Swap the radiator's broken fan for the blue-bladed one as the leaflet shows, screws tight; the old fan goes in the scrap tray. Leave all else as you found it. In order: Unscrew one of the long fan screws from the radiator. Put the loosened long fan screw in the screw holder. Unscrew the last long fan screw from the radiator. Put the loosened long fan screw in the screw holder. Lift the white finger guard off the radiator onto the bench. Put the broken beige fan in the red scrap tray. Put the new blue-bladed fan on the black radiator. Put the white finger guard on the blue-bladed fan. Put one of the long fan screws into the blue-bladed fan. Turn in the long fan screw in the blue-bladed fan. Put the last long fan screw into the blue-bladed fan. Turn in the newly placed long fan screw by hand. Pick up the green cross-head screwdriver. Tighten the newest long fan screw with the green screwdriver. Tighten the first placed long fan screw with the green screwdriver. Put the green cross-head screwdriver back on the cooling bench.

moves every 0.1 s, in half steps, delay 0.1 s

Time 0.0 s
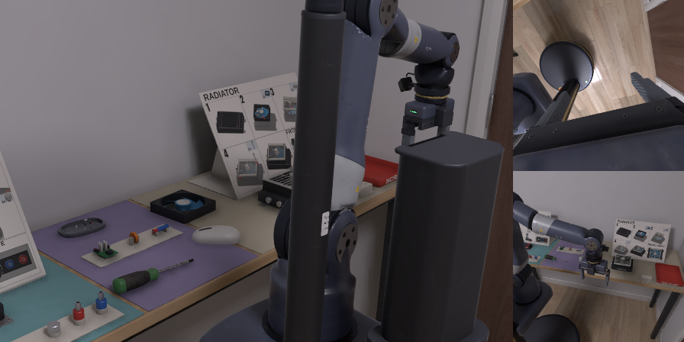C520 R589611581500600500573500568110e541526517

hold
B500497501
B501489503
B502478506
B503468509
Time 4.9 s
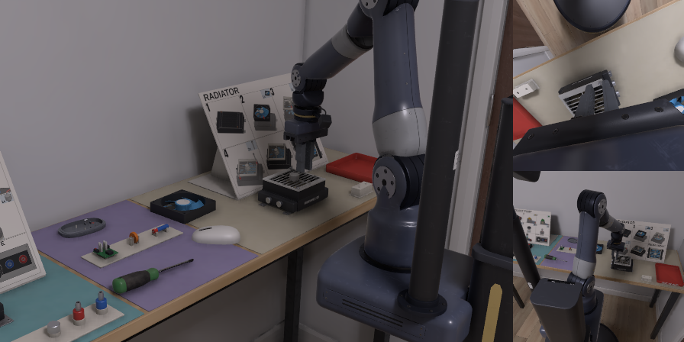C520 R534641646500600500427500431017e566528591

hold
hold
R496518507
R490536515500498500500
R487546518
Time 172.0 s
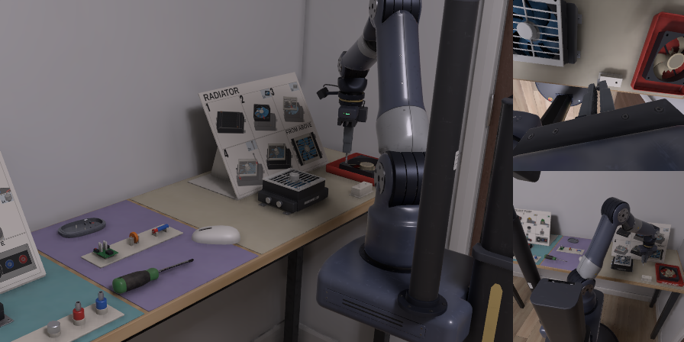C520 R563639684500600500518500598008e573537613

R423498506499390502500
R424500504500392500500
R424500504502392501500
R427500503501394503500
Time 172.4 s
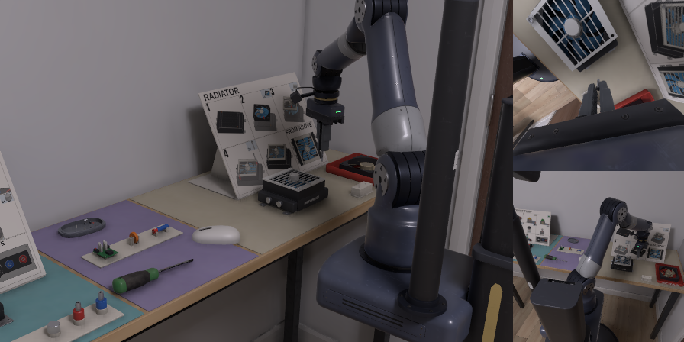C520 R547639685501600500440501580008e566539615

R430504503499392502500
R438514504499392502500
R453522503499400502500
R473516502502438501500
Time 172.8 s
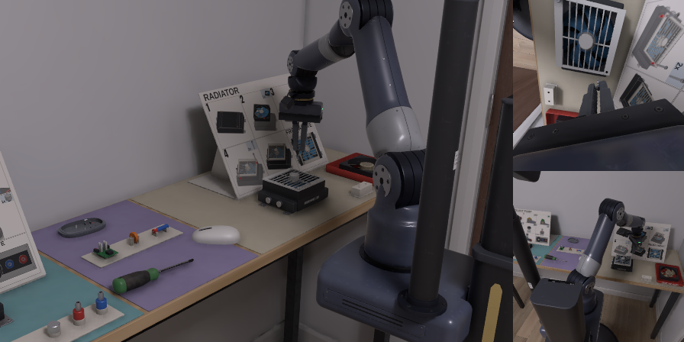C520 R532641687500600500401500512008e559542618

R491504499502478501500
hold
hold
R503498499500500500500
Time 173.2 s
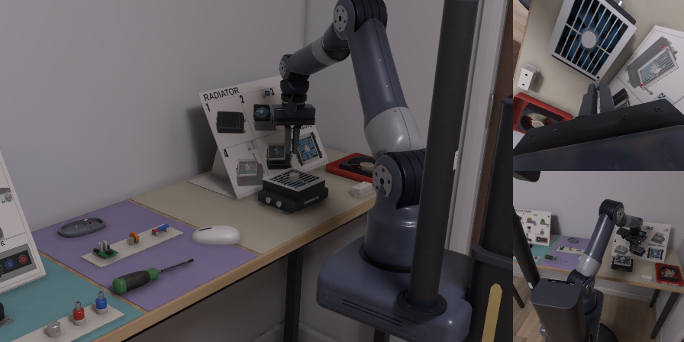C520 R528643687500600500401500484008e557543619

hold
R501500498
R501504498
R500506500
R502508501
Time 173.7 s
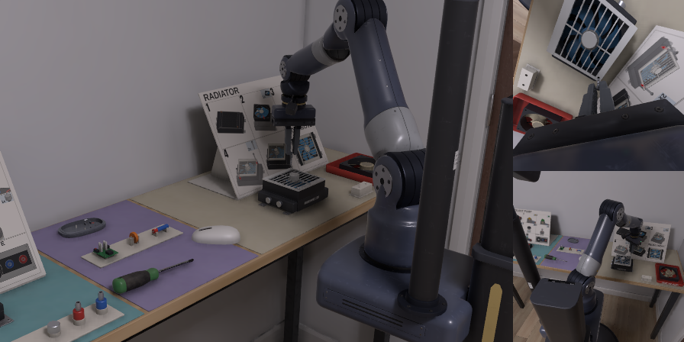C520 R528643687500600500401500484008e557544619

R500508500
R501510498
R501510498
R501510498
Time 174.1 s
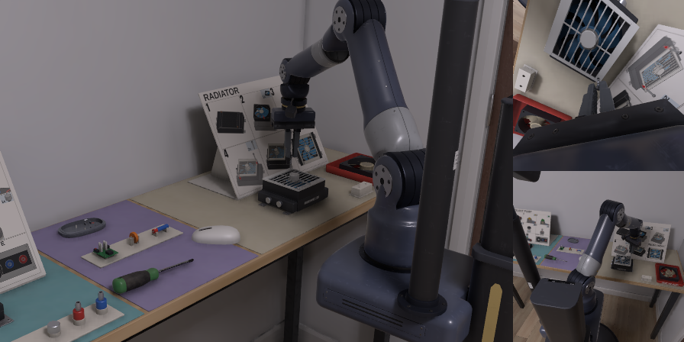C520 R528646687500600500401500484008e557544620

R501510498
R501510498
R501508498
R501508498
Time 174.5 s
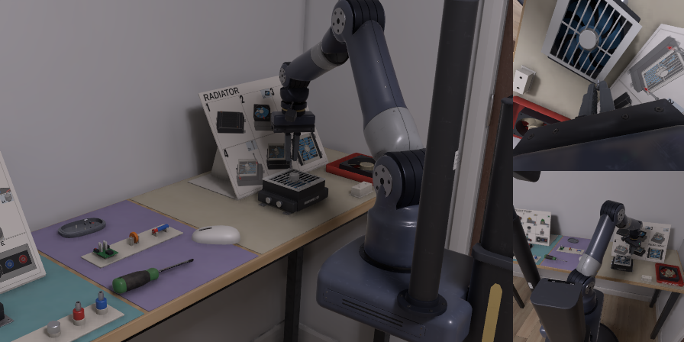C520 R528648687500600500401500484008e557545621

R501510498
R501510498
R501508498
R501508498
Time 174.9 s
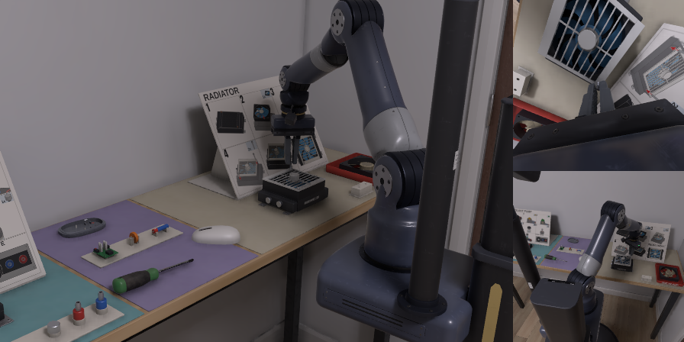C520 R528650687500600500401500484008e556546622

R501510498
R501510498
R501508498
R503506499
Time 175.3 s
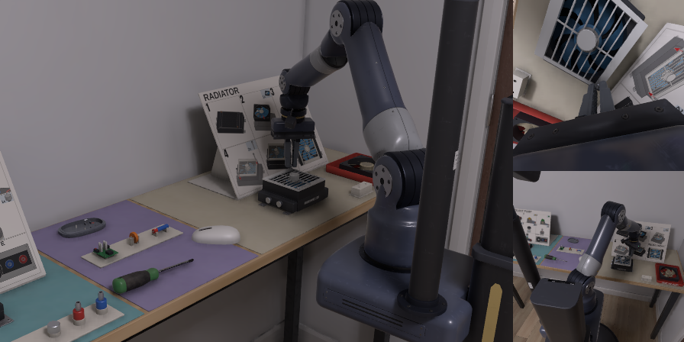C520 R528653687500600500401500484008e556547623

R502506501
R500506500
R501498498
hold
hold
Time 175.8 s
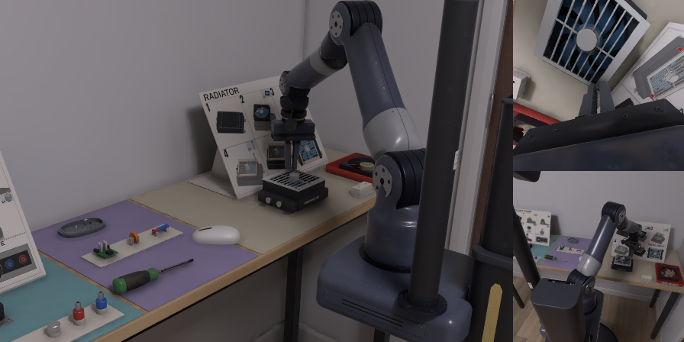C520 R528654687500600500401500484008e556547623

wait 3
R500498500500550500500
R500498500500598500500
R500498500500618500500
R500500500500618500500
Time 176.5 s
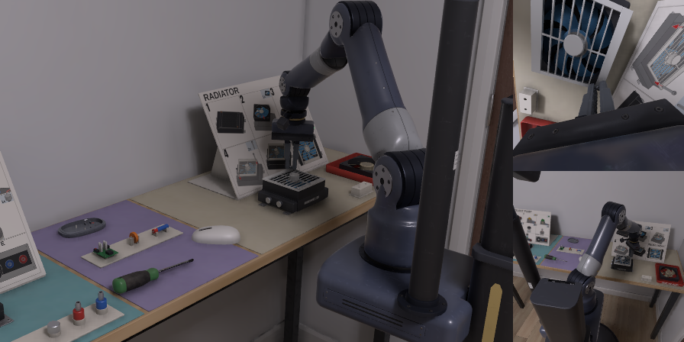C520 R528654687500600500402500520008e556547623

R500500500501618498500
R500500500501620498500
R501500498500620500500
R501500498500618500500
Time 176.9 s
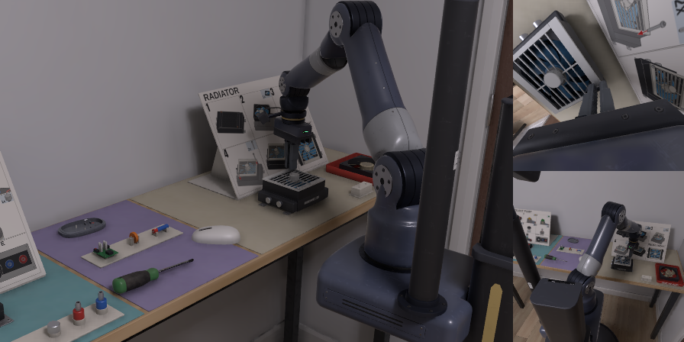C520 R528654687500600500454500589008e556547623

R501500498500618500500
R501500498500620500500
R501500498500618500500
R501500498500618500500
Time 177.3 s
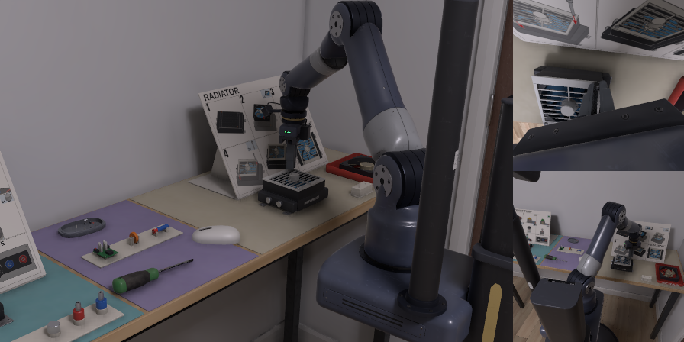C520 R528654687500600500540500592008e556547623

R501500498500620500500
R501500498500620500500
R501500498500618500500
R501500498500618500500
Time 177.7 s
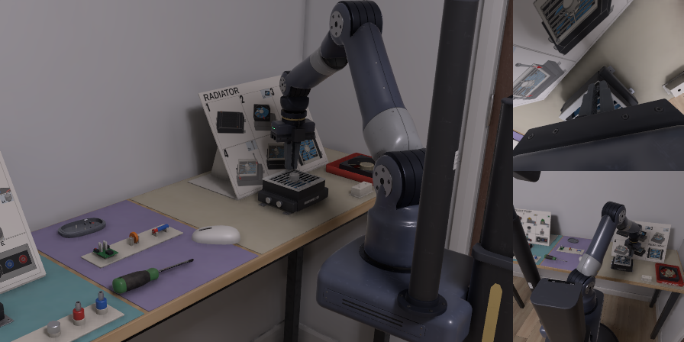C520 R528654687500600500596500526008e556547623

R501500498498620499500
R499500497498620499500
R499500497501620498500
R499500497501618498500
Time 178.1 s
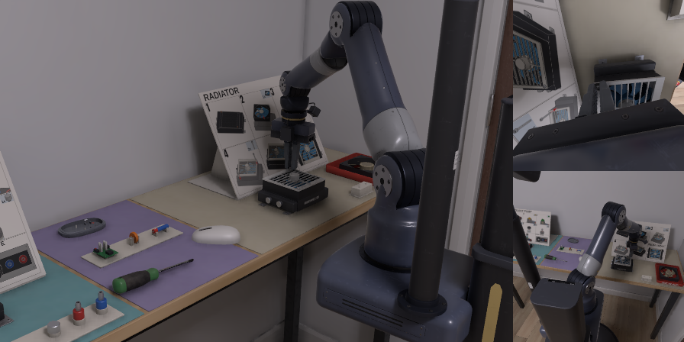C520 R528654687500600500581500442008e556547624

R499500497500620500500
R499500497500620500500
R498500499500620500500
R498500499500620500500
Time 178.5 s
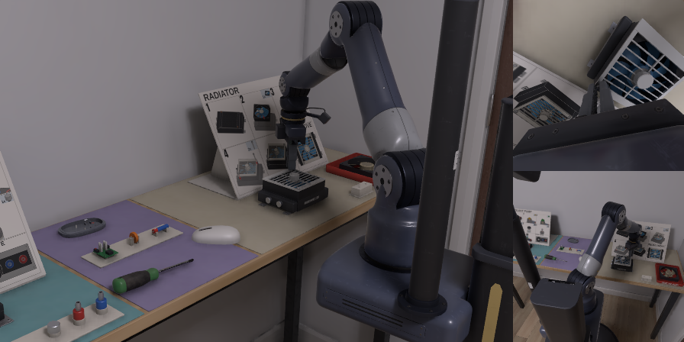C520 R528654687500600500506500400008e556547623

R500500500502618501500
R500500500502610501510
R500500500500570500508
hold
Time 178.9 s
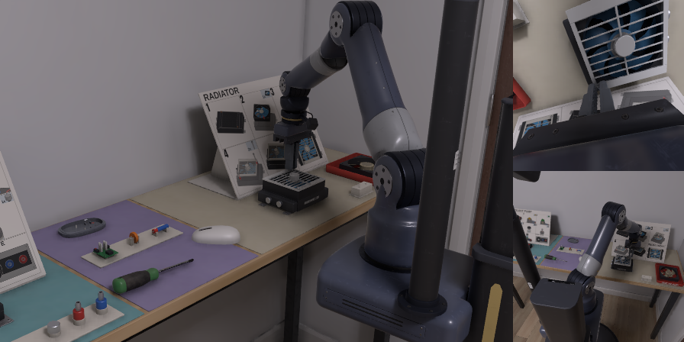C520 R528654687500600500427500431008e556547623

hold
hold
hold
R501498498500492500500
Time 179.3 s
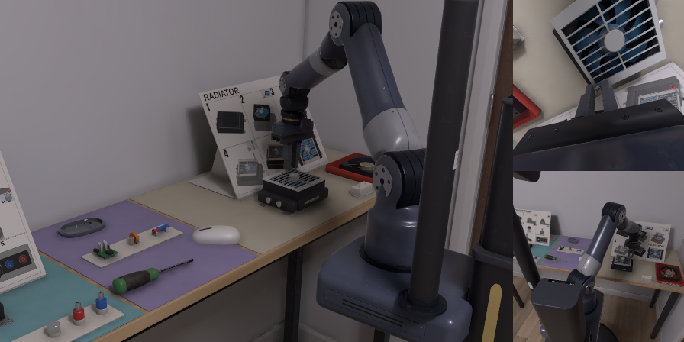C520 R528654687500600500420500440016e556547624

R501498498500452500500
R501498498502406501500
R501498498502386501500
R501498498500380500500
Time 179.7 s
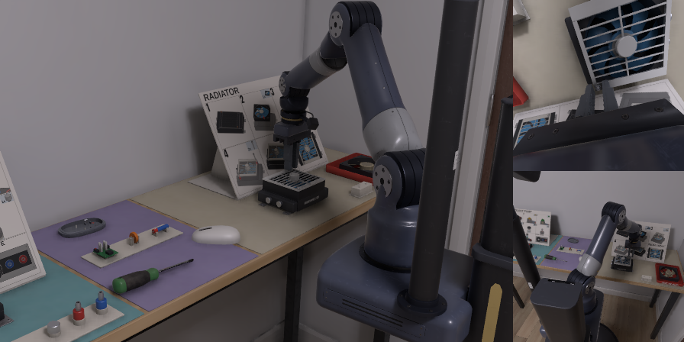C520 R528654687500600500446500416016e556547623

R500500500500380500500
R500500500499382502500
R501498498499382502500
R501498498500382500500
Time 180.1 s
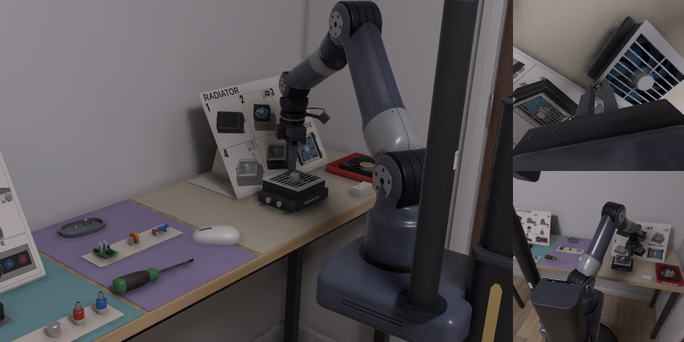C520 R528654687500600500532500405016e556547624

R501498498500382500500
R501500498500380500500
R503500499500382500500
R501498498500380500500
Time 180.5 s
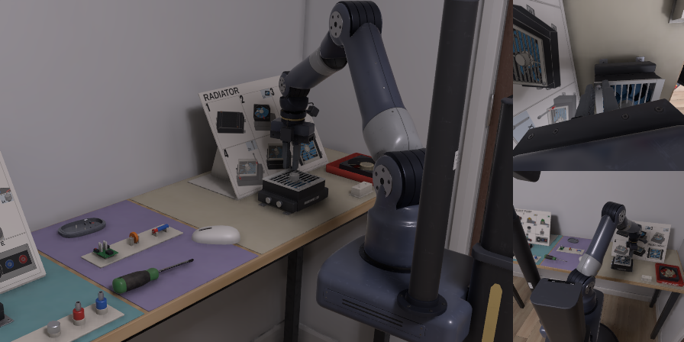C520 R528654687500600500594500465016e556547623

R501498498499382502500
R501498498499382502500
R500500500500382500500
R500498500500380500500
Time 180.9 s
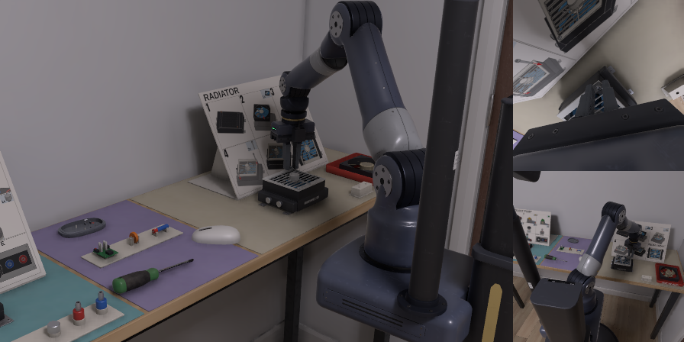C520 R528654687500600500586500551016e556547623

R501498498500380500500
R503498499500382500500
R501500498500380500500
R501500498499380502500
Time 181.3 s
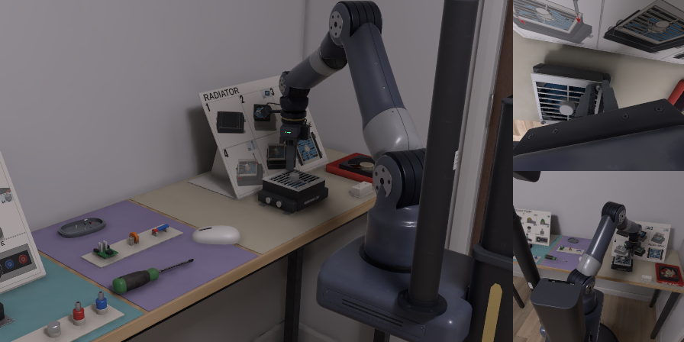C520 R528654687500600500514500599016e556547623

R501500498499382502500
R500498500500382500500
R501498498502382501500
R501498498500382500500
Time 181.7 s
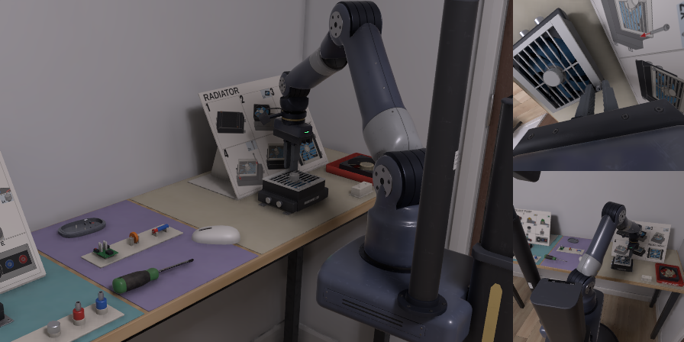C520 R528654687500600500432500573016e556547624

R503498499500380500500
R500500500499388502500
R501500498499428502500
hold
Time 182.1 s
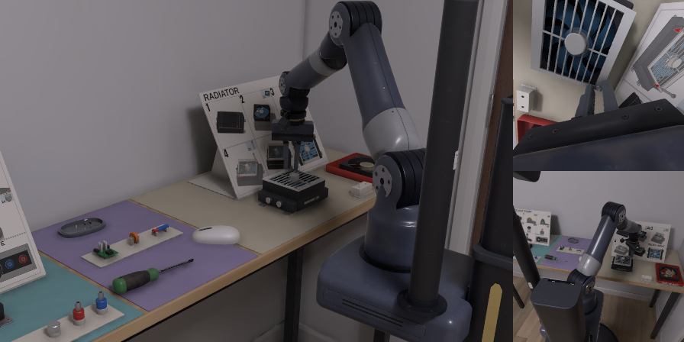C520 R528654687500600500400500495016e556547624

R501498498
hold
R501498498500500500484
hold
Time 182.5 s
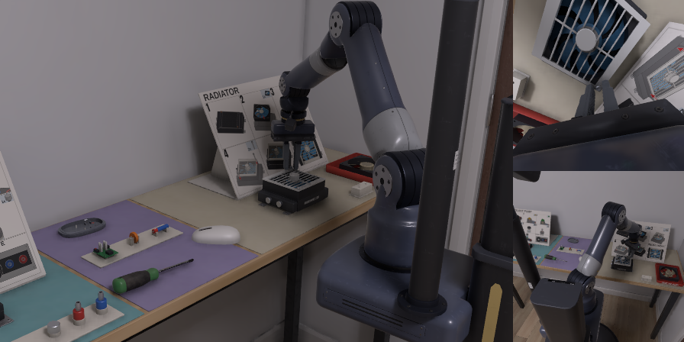C520 R528654687500600500401500484016e556547624

hold
hold
R500498500502508501500
R500498500502550501500
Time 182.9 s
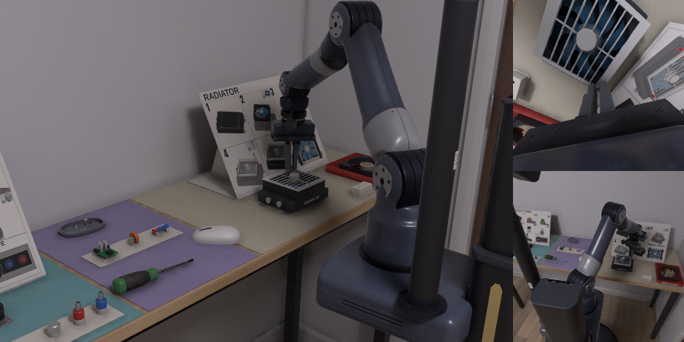C520 R528654687500600500401500485008e556547624

R500498500500594500500
R500498500500616500500
R500498500501618498500
R500498500501620498500
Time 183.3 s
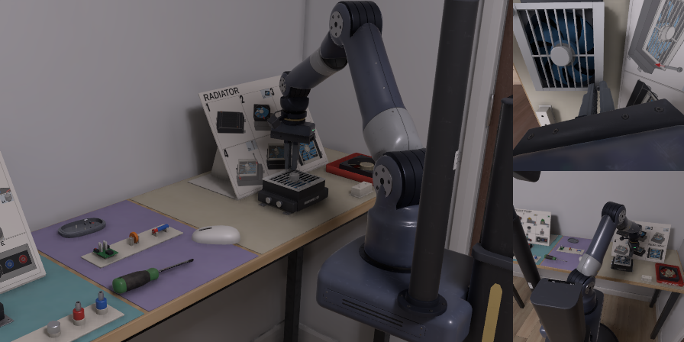C520 R528654687500600500414500551008e556547624

R501498498500618500500
R501498498500618500500
R501498498500620500500
R501498498500620500500
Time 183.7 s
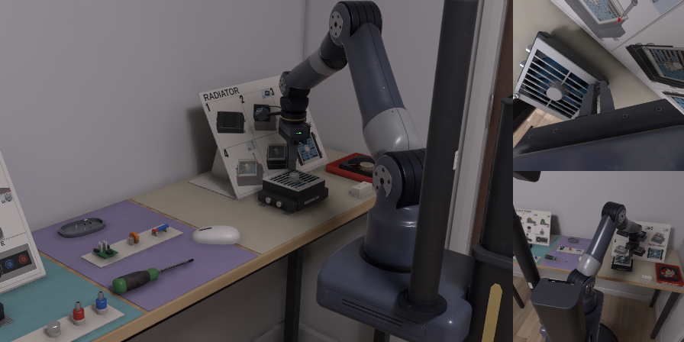C520 R528654687500600500485500599008e556547624

R501498498500618500500
R501498498501618498500
R501498498501618498500
R501498498500618500500
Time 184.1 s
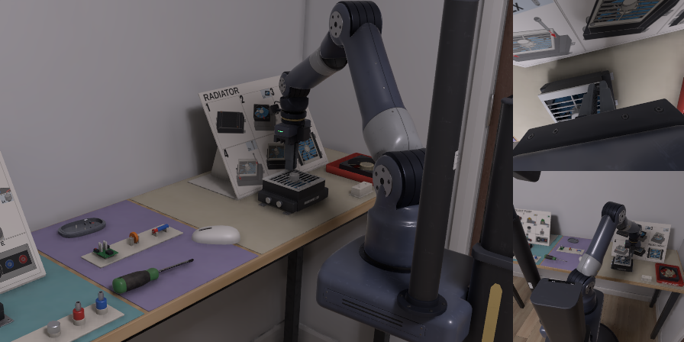C520 R528654687500600500568500573008e556547623

R501498498500620500500
R501498498500620500500
R501498498500620500500
R501498498500620500500
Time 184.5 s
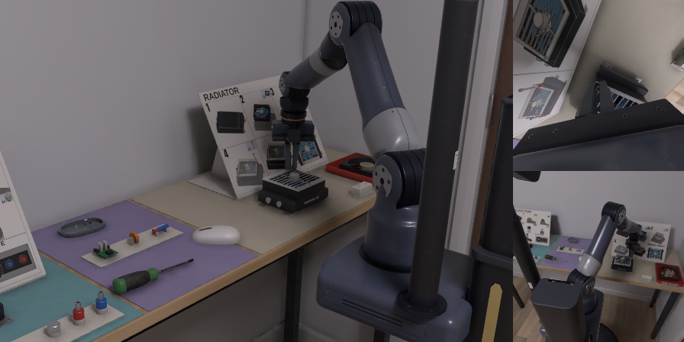C520 R528654687500600500600500493008e556547624

R501498498500620500500
R501498498501618498500
R499498497501618498500
R499498497500620500500
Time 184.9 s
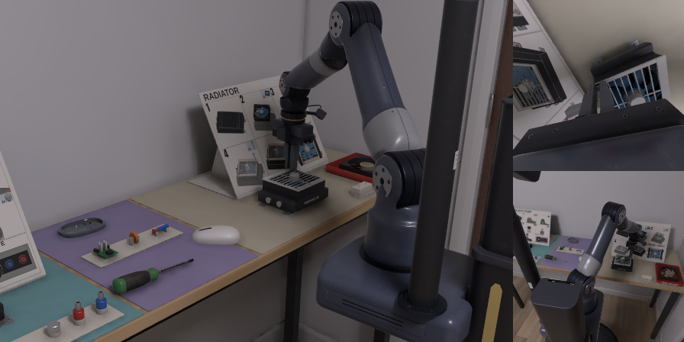C520 R528654687500600500558500418008e556547624

R499498497502620501500
R501498498500620500500
R500498500500618500500
R500498500500620500500
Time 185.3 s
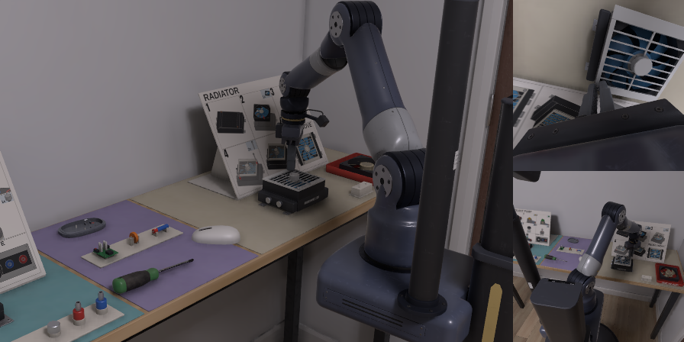C520 R528654687500600500473500404008e556547624

R500498500501612498510
R500498500501568498508
R501498498502524501500
hold
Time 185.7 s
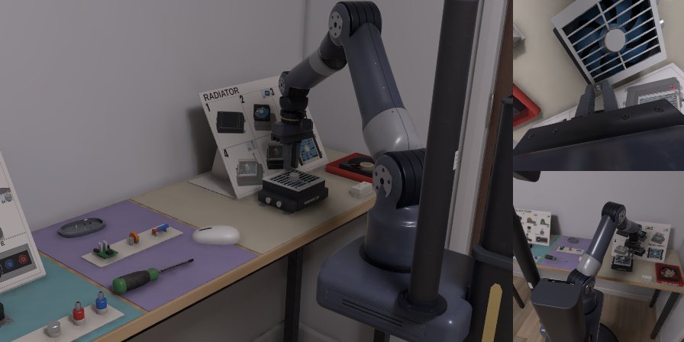C520 R528654687500600500420500440016e556547624

R501498498500492500500
R500498500500450500500
R500498500500406500500
R501498498500386500500
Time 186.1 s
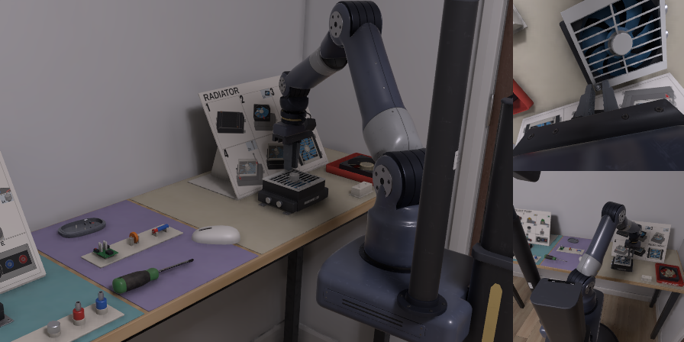C520 R528654687500600500438500422016e556547623

R501500498500382500500
R501500498499380502500
R501500498499380502500
R501498498500382500500
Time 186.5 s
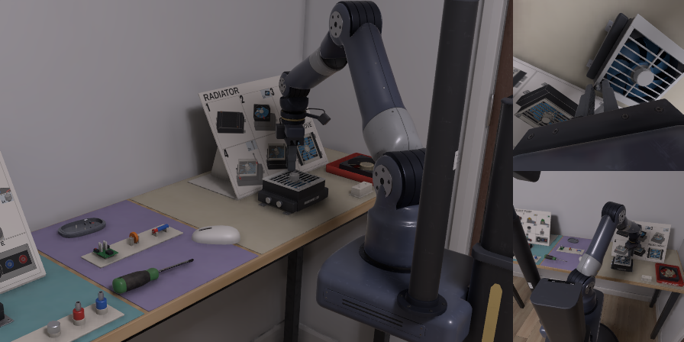C520 R528654687500600500521500402016e556547623

R501498498500382500500
R501498498500380500500
R500498500500380500500
R500498500499382502500
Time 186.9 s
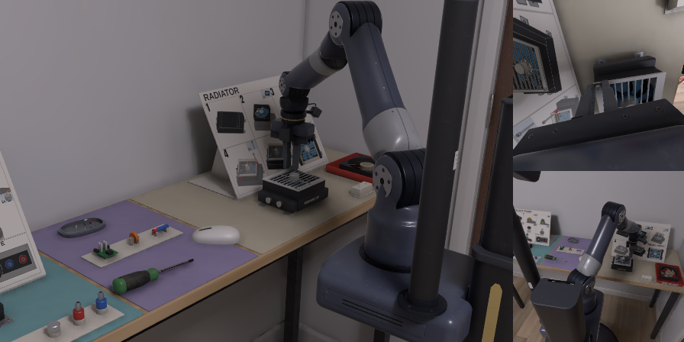C520 R528654687500600500589500455016e556547623

R501500498499380502500
R503500499500380500500
R501498498500380500500
R501498498500382500500
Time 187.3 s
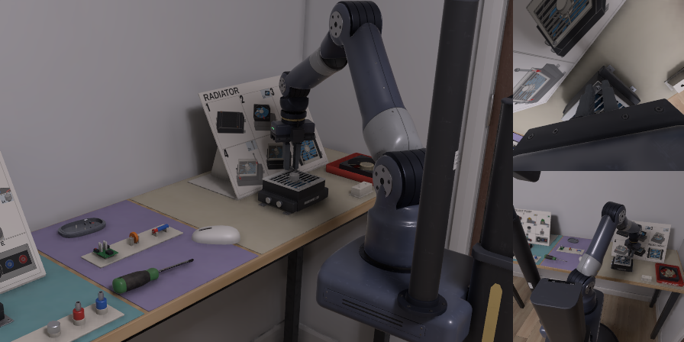C520 R528654687500600500591500542016e556547623

R501498498500382500500
R501498498500382500500
R500498500499380502500
R500500500499380502500
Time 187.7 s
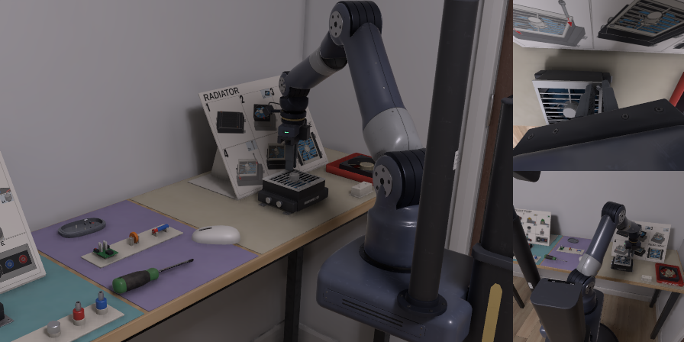C520 R528654687500600500525500597016e556547623

R501500498500382500500
R501498498500380500500
R501498498500380500500
R503500499500380500500
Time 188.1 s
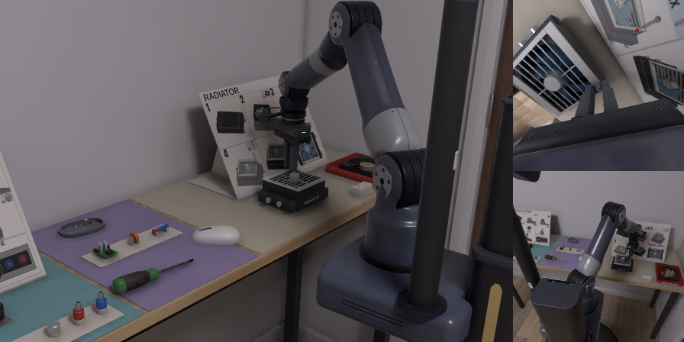C520 R528654687500600500441500581016e556547624

R501500498499380502500
R501498498499382502500
R501498498502390501500
R501498498502430501500
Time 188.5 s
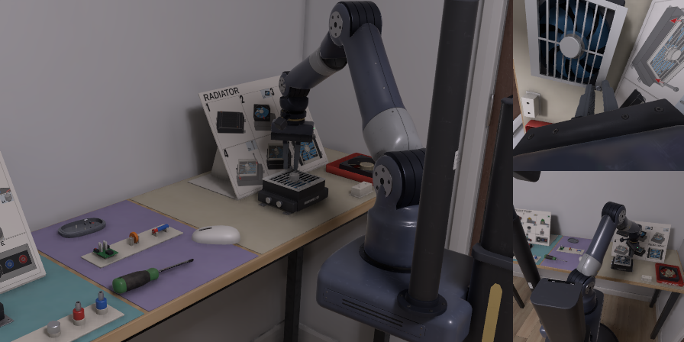C520 R528654687500600500400500506016e556547624

R500498500500474500500
hold
hold
R501500498500500500484
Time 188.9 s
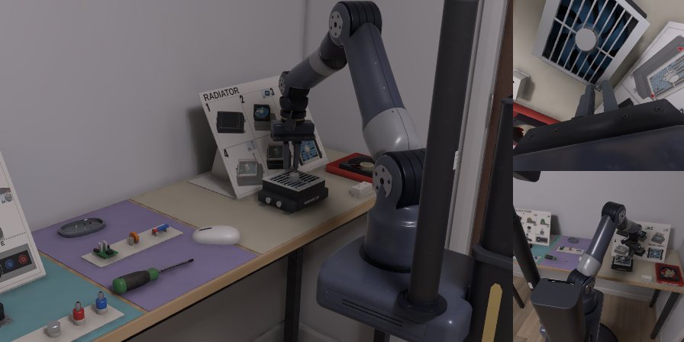C520 R528654687500600500401500484016e556547624

hold
hold
hold
R501498498500508500500
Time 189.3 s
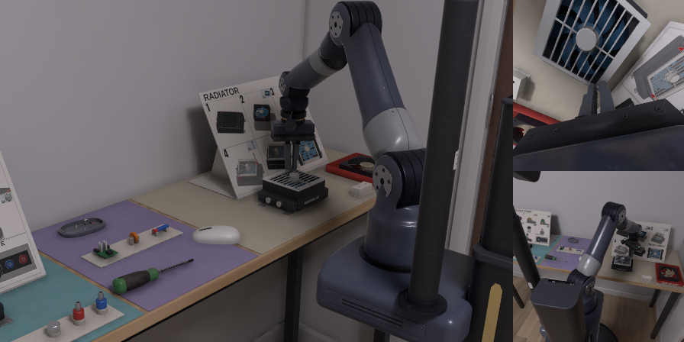C520 R528654687500600500401500484008e556547624

R501498498500550500500
R501498498500594500500
R501498498500616500500
R501498498500618500500
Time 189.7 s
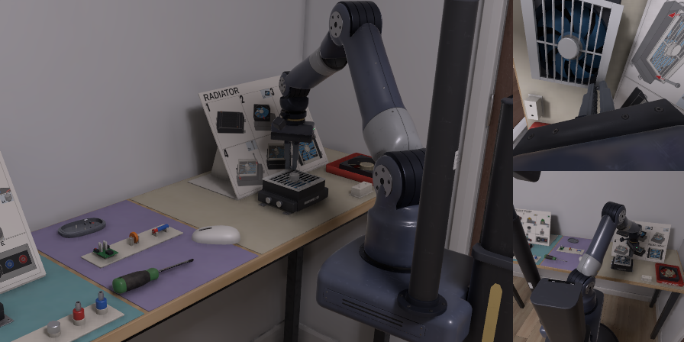C520 R528654687500600500405500531008e556547624

R501498498500620500500
R499498497501620498500
R499498497501618498500
R499498497500618500500
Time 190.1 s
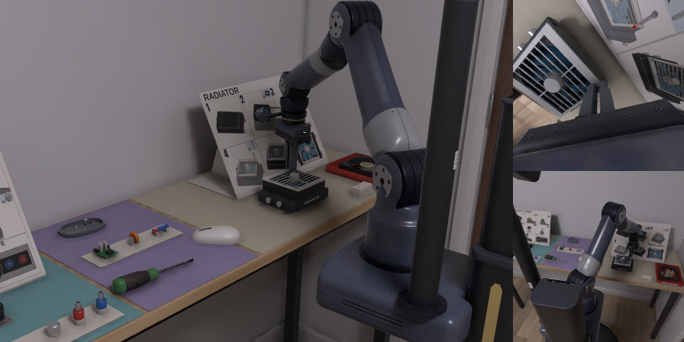C520 R528654687501600500465500593008e556547624

R500498500500618500500
R500498500500618500500
R500498500502620501500
R500498500502618501500
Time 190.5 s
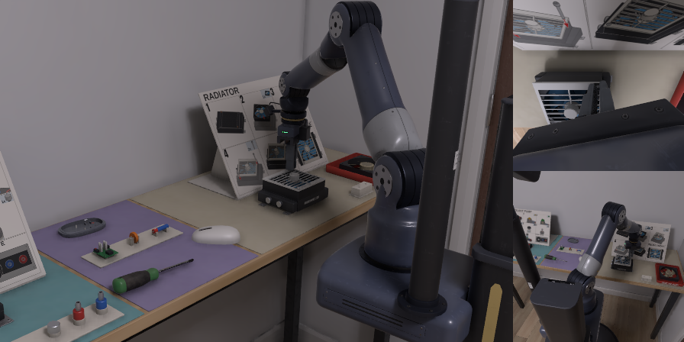C520 R528654687500600500550500587008e556547624

R500498500500618500500
R500498500500620500500
R500498500500620500500
R500498500501618498500
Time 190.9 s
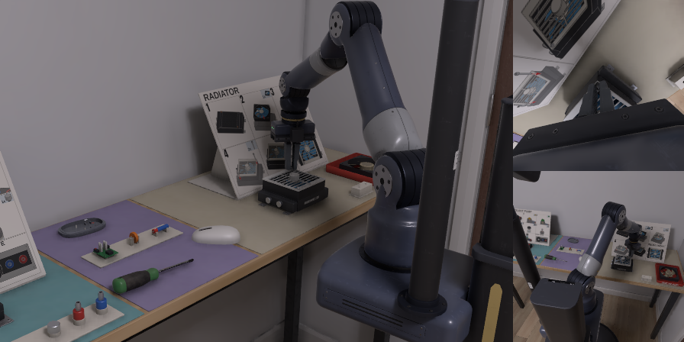C520 R528654687500600500599500516008e556547624

R500498500501618498500
R500498500503620499500
R500498500502620501500
R501498498502620501500
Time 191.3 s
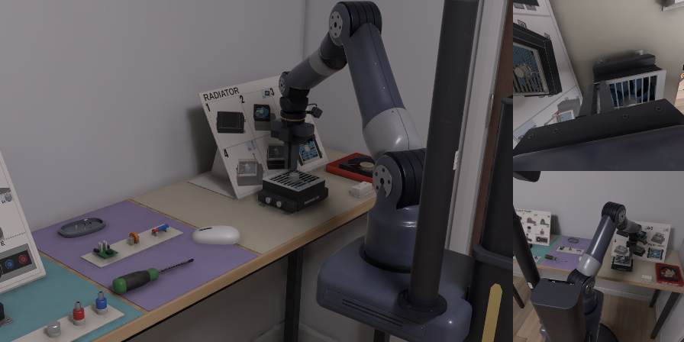C520 R528654687500600500574500433008e556547624

R501498498500620500500
R501498498500618500500
R501498498500618500500
R501498498501618498500
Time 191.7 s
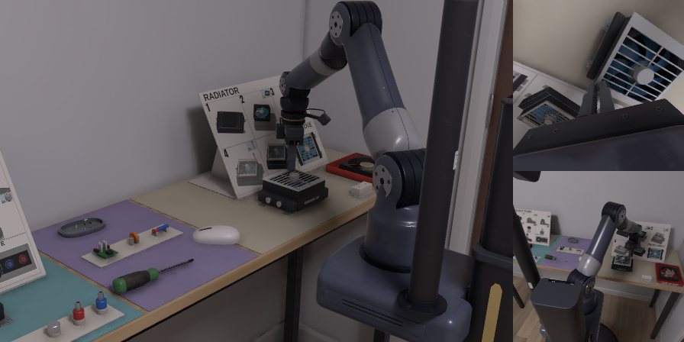C520 R528654687500600500494500400008e556547624

R501498498501618498500
R501498498500612500510
R501498498500570500508
R501498498500524500500
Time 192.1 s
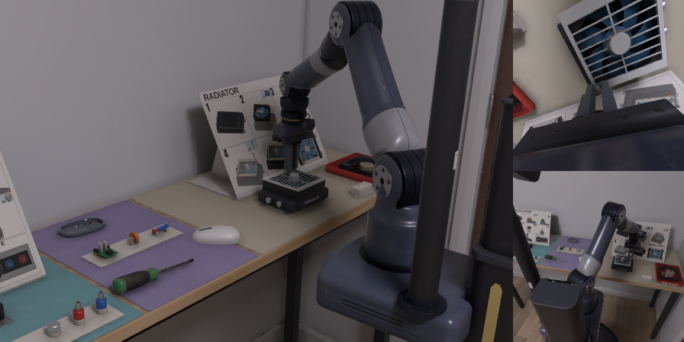C520 R528654687500600500423500436016e556547624

hold
R500498500500492500500
R500498500500450500500
R501500498500406500500
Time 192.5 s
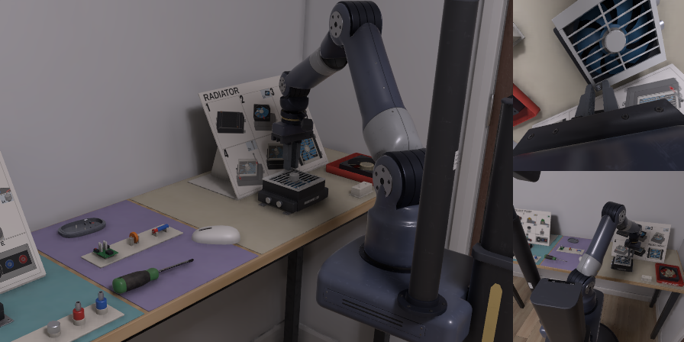C520 R528654687500600500425500434016e556547624

R501500498500384500500
R501498498500382500500
R501498498500382500500
R501498498499380502500
